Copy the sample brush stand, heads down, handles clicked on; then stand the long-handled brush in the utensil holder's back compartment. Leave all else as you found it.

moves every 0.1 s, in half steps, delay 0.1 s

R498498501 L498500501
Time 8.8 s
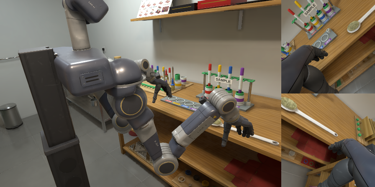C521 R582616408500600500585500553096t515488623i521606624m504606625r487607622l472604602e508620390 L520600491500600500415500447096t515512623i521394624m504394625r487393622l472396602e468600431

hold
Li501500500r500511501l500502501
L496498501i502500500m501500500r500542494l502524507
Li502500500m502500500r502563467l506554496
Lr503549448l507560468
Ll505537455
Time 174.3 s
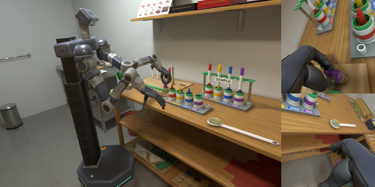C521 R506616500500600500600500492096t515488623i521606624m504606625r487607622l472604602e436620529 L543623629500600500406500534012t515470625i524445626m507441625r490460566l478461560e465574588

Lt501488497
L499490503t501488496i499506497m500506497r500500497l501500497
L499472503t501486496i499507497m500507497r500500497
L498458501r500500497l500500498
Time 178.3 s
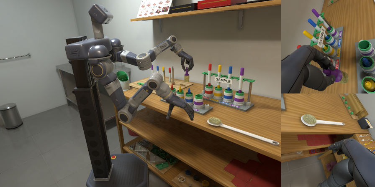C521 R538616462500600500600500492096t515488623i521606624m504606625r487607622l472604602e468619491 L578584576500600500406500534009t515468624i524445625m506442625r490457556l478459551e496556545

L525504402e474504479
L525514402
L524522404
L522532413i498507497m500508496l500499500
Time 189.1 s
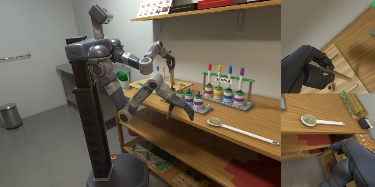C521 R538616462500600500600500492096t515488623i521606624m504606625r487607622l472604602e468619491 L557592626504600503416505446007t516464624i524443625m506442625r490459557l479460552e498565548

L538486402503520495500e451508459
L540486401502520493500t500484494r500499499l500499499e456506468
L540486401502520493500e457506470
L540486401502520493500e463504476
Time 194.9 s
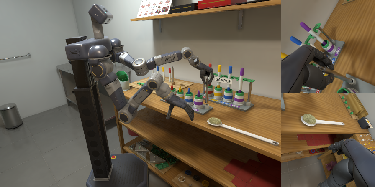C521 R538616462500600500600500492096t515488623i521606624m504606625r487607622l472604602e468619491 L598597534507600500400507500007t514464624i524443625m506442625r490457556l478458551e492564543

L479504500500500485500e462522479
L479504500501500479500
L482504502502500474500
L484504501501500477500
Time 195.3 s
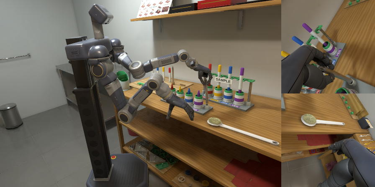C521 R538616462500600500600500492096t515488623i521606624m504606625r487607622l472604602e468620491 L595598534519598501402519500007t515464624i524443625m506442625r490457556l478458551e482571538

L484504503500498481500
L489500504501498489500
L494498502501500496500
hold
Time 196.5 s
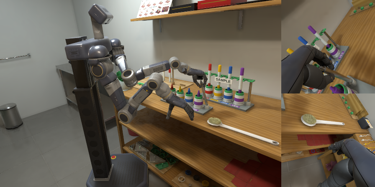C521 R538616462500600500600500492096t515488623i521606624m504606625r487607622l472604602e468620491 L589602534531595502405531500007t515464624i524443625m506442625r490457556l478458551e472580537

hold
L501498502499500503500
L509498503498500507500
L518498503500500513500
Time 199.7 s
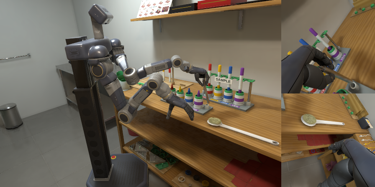C521 R538616462500600500600500492096t515488623i521606624m504606625r487607622l472604602e468620491 L593599534531595502405531500007t515464624i524443625m506442625r490457556l478458551e476576537

L486504502501500496500
L477512501502500493500
L481512500
L490508501501500497500
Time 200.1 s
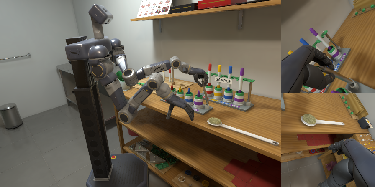C521 R538616462500600500600500492096t515488623i521606624m504606625r487607622l472604602e468620491 L590601533534594503406534500007t515464624i524443625m506442625r490457556l478458551e472580537

L492504502
L492502502
L490500503
L492498502
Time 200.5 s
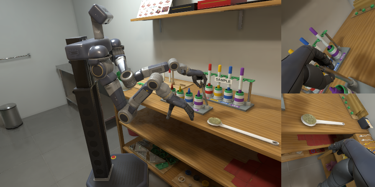C521 R538616462500600500600500492096t515488623i521606624m504606625r487607622l472604602e468620491 L589602533535594503406535500007t515464624i524443625m506442625r490457556l478458551e470581537

L499498503499500504500
L507498502499500509500
L518496503498500513500
L525498505499500517500
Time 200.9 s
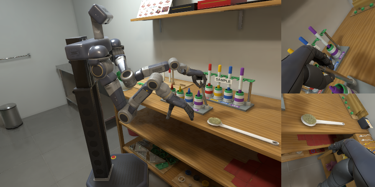C521 R538616462500600500600500492096t515488623i521606624m504606625r487607622l472604602e468620491 L590602533531595503405531500007t515464624i524443625m506442625r490457556l478458551e475578537

L527500504500500519500
L528504503498500520500
L527508504497500518500
L520512504499500515500
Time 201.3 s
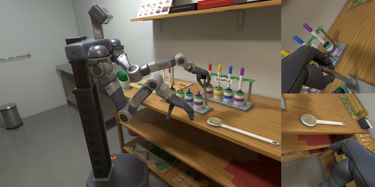C521 R538616462500600500600500492096t515488623i521606624m504606625r487607622l472604602e468620491 L596601534517598502402517500006t515464624i524443625m506442625r490457556l478458551e486570540

L511512503501500510500
hold
L496512501
hold
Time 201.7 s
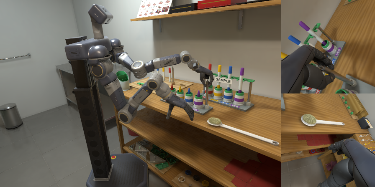C521 R538616462500600500600500492096t515488623i521606624m504606625r487607622l472604602e468620491 L598601534512599502401512500006t515464624i524443625m506442625r490457556l478458551e490568542

hold
L499502503
L503492503498502501500
L508492512490500503500
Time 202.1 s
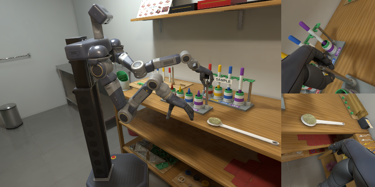C521 R538616462500600500600500492096t515488623i521606624m504606625r487607622l472604602e468620490 L598601534511599502401511500006t515464624i524443625m506442625r490457556l478458551e490567542

L510494524483500506500e520476508
L510496530480500509500
L511498534476500510500
L512500532475500508500
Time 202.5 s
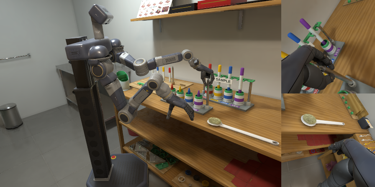C521 R538616462500600500600500492096t515488623i521606624m504606625r487607622l472604602e468620490 L601600538506599490400506499006t515464624i524443625m506442625r490457556l478458551e495562545

L511502528479500507500
L506500517489500504500
hold
hold
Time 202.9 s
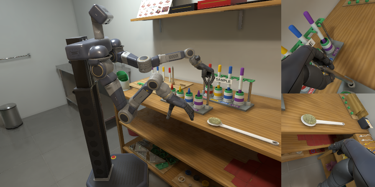C521 R538616462500600500600500492096t515488623i521606624m504606625r487607622l472604602e468620490 L603601542502597478400501498007t515464624i524443625m506442625r490457556l478458551e499561548

hold
hold
hold
L497500503
L497500503
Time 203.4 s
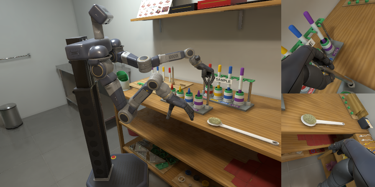C521 R538616462500600500600500492096t515488623i521606624m504606625r487607622l472604602e468620490 L603601542502598478400501498007t515464624i524443625m506442625r490457556l478458551e499561548

hold
hold
L496500501499500503500
L496502501497500505500
L497504503497500505500
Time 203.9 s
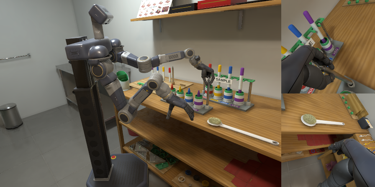C521 R538616462500600500600500492096t515488623i521606624m504606625r487607622l472604602e468620490 L603602542500597477400500498007t515464624i524443625m506442625r490457556l478458551e499561548

L499504504
L501502508
L501500508
L499500509
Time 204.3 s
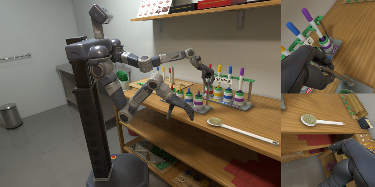C521 R538616462500600500600500492096t515488623i521606624m504606625r487607622l472604602e468620490 L603603543499597477400498498007t515464624i524443625m506442625r490457556l478458551e500561549

L498498507
L496498501503500497500
L494498494507500496500
L491498484513500494500
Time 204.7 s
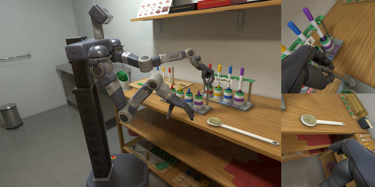C521 R538616462500600500600500492096t515488623i521606624m504606625r487607622l472604602e468620490 L603603543500598478400500498007t515464624i524443625m506442625r490457556l478458551e499562548

L489496478517500493500
L486498475517500493500
L486502475517500493500
L488506476517500494500
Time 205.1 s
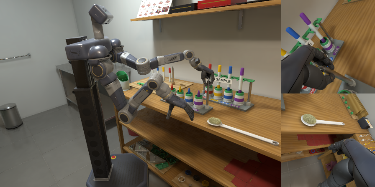C521 R538616462500600500600500492096t515488623i521606624m504606625r487607622l472604602e468620490 L601603538505599490400505499007t515464624i524443625m506442625r490457556l478458551e494565545

L489508480515500495500i497510496m500507497
L493506492
hold
hold
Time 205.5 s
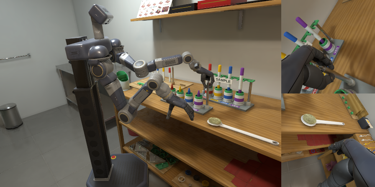C521 R538616462500600500600500492096t515488623i521606624m504606625r487607622l472604602e468620490 L600604535508600499400508499007t515464624i523443625m506442625r490457556l478458551e492567544

hold
hold
L496496501
hold
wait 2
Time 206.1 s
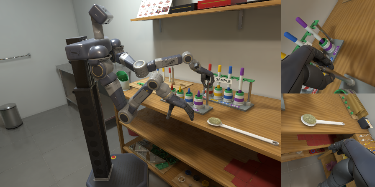C521 R538616462500600500600500492096t515488623i521606624m504606625r487607622l472604602e468620490 L599604535508600498400508499007t515464624i523443625m506442625r490457556l478458551e492567544

L497504499503500497500
L497512497
L495516497503500497500
L496514501e500504500
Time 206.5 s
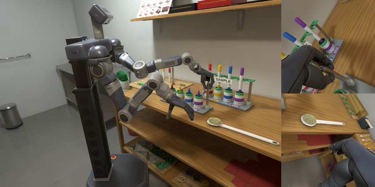C521 R538616462500600500600500492096t515488623i521606624m504606625r487607622l472604602e468620490 L599607534510600500400510499007t515464624i523443625m506442625r490457556l478458551e491569543

L497508503
hold
hold
Lt500492498i499505499m500504499
L499498503t501500500i500501500m500501500
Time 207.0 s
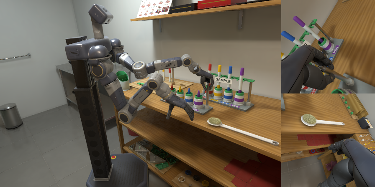C521 R538616462500600500600500492096t515488623i521606624m504606625r487607622l472604602e468620491 L599608534510599501401510499008t515465624i523442625m506442625r490457556l478458551e491569543

L499496503t500501500i500499500m500499500
Lt500502500i500497500m500497500
Lt500503500i500496500m500496500
L499492503t500507500i500492500m500491500r500501502l500501501
L497470503t500509500i500490500m500490500r500502504l501503503
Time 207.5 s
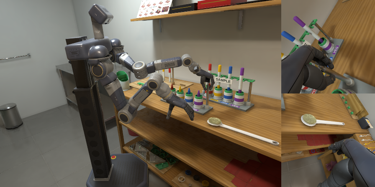C521 R538616462500600500600500492096t515488623i521606624m504606625r487607622l472604602e468620491 L599607534510599501401510499015t515468624i524438625m506438625r490457556l478458551e491569543

L497446503m500493500r500501503l500501504
L494426513r500501506l500501503
L491416530500498500500i500499500r500501505l500499504
L484436562498496501500t500501500r500501505e500470494
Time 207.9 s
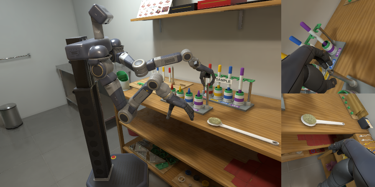C521 R538616462500600500600500492096t515488623i521606624m504606625r487607622l472604602e468620491 L599595536510599501401510499031t515476624i524429625m506430625r490459562l478460555e491563542

L475468592499494503500r500500502e494486494
L472486608501488502500r500500502l500500501e497496497
L472492610501484502500r500500501
L472492610501482502500l500501501
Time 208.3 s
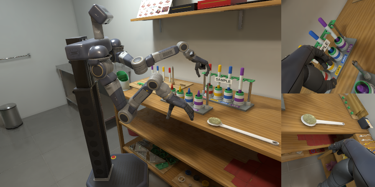C521 R538616462500600500600500492096t515488623i521606624m504606625r487607622l472604602e468620491 L594588556510600501401510492032t515477624i524429625m506430625r490460566l478460558e490561541

L472494610499478504500l501501502
L472492610499476504500e519494513
L472492610501478502500e519490513
L472492610501478502500
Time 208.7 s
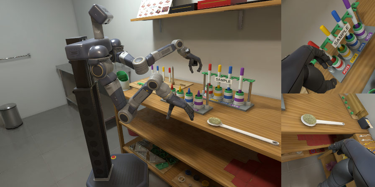C521 R538616462500600500600500492096t515488623i521606624m504606625r487607622l472604602e468620490 L589586579507600502403507476032t515477624i524429625m506430625r490460566l479461560e493560543

L472492610499478503500
L472494610499476503500
L472494610499476503500e536490533
L472492610499478503500e536486535
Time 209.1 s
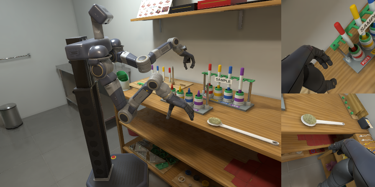C521 R538616462500600500600500492096t515488623i521606624m504606625r487607622l472604602e468620491 L583585603505600502409505460032t515477624i524429625m506430625r490460566l479461560e500559549

L472490608499478503500e538488540
L472494608499478503500e540488546
L474494609499478503500e539486548
L472492610499476503500
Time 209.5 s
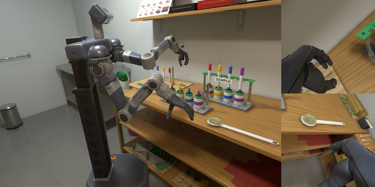C521 R538616462500600500600500492096t515488623i521606624m504606625r487607622l472604602e468620490 L578584627503600501417503445032t515477624i524429625m506430625r490460566l479461560e509556558

L472492608499476503500
L472494608501478502500
L472494608501478502500e532490565
L472496608498480501500e528486569
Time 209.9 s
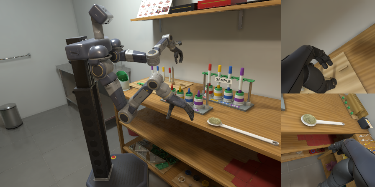C521 R538616462500600500600500492096t515488623i521606624m504606625r487607622l472604602e468620491 L572583651501600501428501431032t515477624i524429625m506430625r490460566l479461560e517554572

L473500605498484501500e526488576
L473514599500490500500e521496571
L478530587500492500500
L486538555
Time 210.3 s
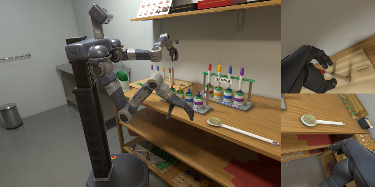C521 R538616462500600500600500492096t515488623i521606624m504606625r487607622l472604602e468620490 L567585673500600499435499424032t515477624i524429625m506430625r490460566l479461560e522553588

L491540524
L495526504
hold
hold
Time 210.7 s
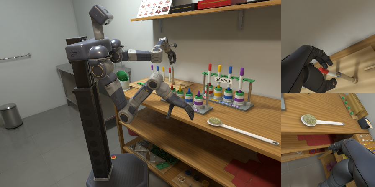C521 R538616462500600500600500492096t515488623i521606624m504606625r487607622l472604602e468620490 L566592679500600499436499423032t515477624i524429625m506430625r490460566l479461560e522556590

hold
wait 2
L499500498
L499500496
hold
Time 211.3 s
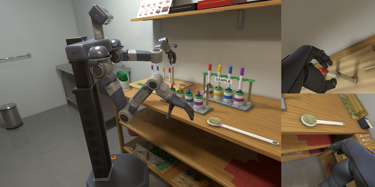C521 R538616462500600500600500492096t515488623i521606624m504606625r487607622l472604602e468620490 L566592678500600500436500423032t515477624i524429625m506430625r490460566l479461560e522556589

hold
hold
L499522503
L501546502
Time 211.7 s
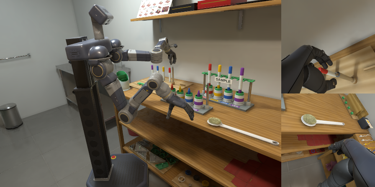C521 R538616462500600500600500492096t515488623i521606624m504606625r487607622l472604602e468620490 L566593678500600500436500423032t515477624i524429625m506430625r490460566l479461560e522558589

L501560502e495530497
L500562500502500499500e494528496
L498552501
L496536499
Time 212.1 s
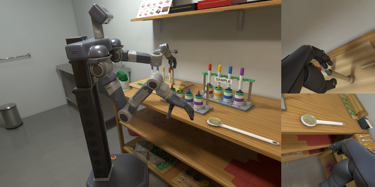C521 R538616462500600500600500492096t515488623i521606624m504606625r487607622l472604602e468619491 L567607679500600500436500423032t515477624i524429625m506430625r490460566l479461560e521564589

L497518499
hold
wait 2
Lt500495500i500505500m500505500
hold
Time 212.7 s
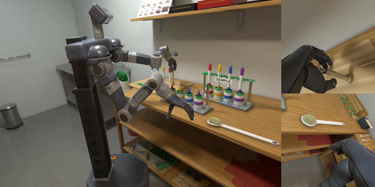C521 R538616462500600500600500492096t515488623i521606624m504606625r487607622l472604602e468619491 L567609679500600500436500423032t515477624i524430625m506430625r490460566l479461560e520565588

Lt500495500i500506500m500505500
Lt500496500i500506500m500505500
Lt500496500i500506500m500505500
Lt500496500i500506500m500505500
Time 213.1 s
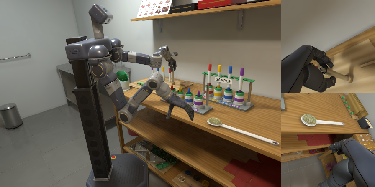C521 R538616462500600500600500492096t515488623i521606624m504606625r487607622l472604602e468619491 L567609679500600500436500423018t515470624i524438626m506437626r490460566l479461560e520565588

Lt500496500i500506500m500505500
Lt500496500i500506500m500505500
Lt499500500i500503500m500506500
Lt500496499i499503499m500502499
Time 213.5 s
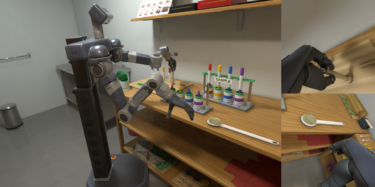C521 R538616462500600500600500492096t515488623i521606624m504606625r487607622l472604602e468619491 L567609679500600500436500423010t515468625i524443626m506442626r490460566l479461560e520565588

Lt501488496i499505497m500503497r500500498l500500498
Lt501485495i499505497m500504497r500500497
L498484501r500500497l501500497
L498458501i498507498m500506497r500500497
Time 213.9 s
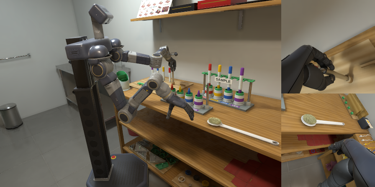C521 R538616462500600500600500492096t515488623i521606624m504606625r487607622l472604602e468620491 L567609679500600500436500423008t515466624i524444625m506443625r490460564l479461558e520565589

L491440484t501489497r500500497l501500498
L481440456499500498500r500500497l500500498e497470457
L472452427497500497500t502486496i498508497m499507497r500500497l500500498
L466470408494500494500t502484495i498508497r500500497l500500498
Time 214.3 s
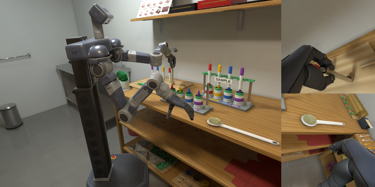C521 R538616462500600500600500492096t515488623i521606624m504606625r487607622l472604602e468620490 L564597672501600500436501423008t515466624i524444626m506443625r490460561l479460555e519560580

L464482400493500492500t502483494i498509497m499508497r500499497l500499498
L461490399493500492500l500499498e459498412
L462492401493500492500l500499498e450500411
L462492401491500492500i498510496r499499499e446500417
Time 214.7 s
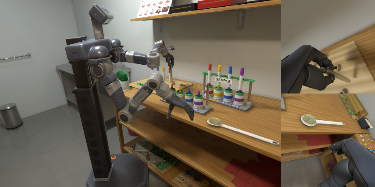C521 R538616462500600500600500492096t515488623i521606624m504606625r487607622l472604602e468619491 L557594651507600495436501423007t515465624i524444626m505443625r491459557l479459552e510560561

L461492399491502490500e439500421
L461492399491502490500e428504420
L464492400493500492500r500498499l500499499e420504427
L462496401493500492500e408508429
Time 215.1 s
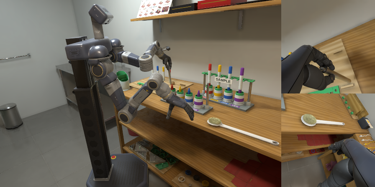C521 R538616462500600500600500492096t515488623i521606624m504606625r487607622l472604602e468619491 L549592629514598489436501423006t515465624i524444626m505443625r490459557l478459551e494560543

L463502405493500492500
L465512410494500494500
L473526429494500496500
L483536459
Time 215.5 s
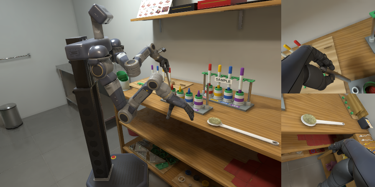C521 R538616462500600500600500492096t515488623i521606624m504606625r487607622l472604602e468620490 L541594608520597485436502423006t515465624i524444626m505443625r490457556l478458551e472566532

L493530483
L496514495
hold
hold
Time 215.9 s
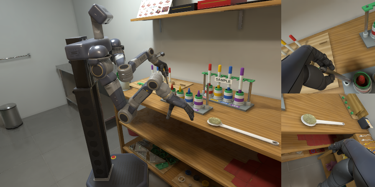C521 R538616462500600500600500492096t515488623i521606624m504606625r487607622l472604602e468620491 L540599604521597484436501423006t515465624i524444626m505443625r490457556l478458551e467569532

hold
hold
L499500503
L499500504
hold
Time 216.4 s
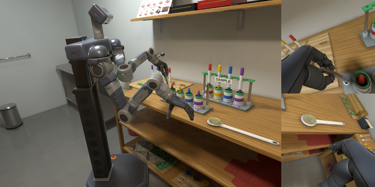C521 R538616462500600500600500492096t515488623i521606624m504606625r487607622l472604602e468620491 L540599604520597484436501423006t515465624i524444626m505443625r490457556l478458551e468569532

hold
hold
L489508506501500496500e489504497
L480514511501500491500
